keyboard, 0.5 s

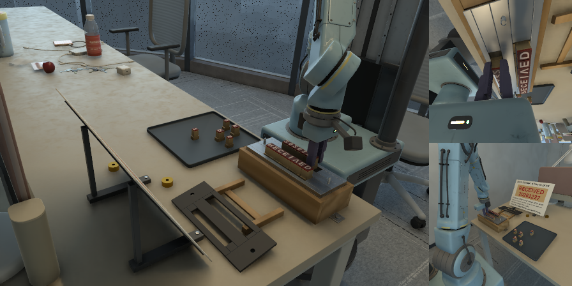R 224 377 620, 1 100 -1, -81 1 -59, 13. Camera 1211, 2 49 87, 100 -5 0

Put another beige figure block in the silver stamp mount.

> a2 f4 w2 x6
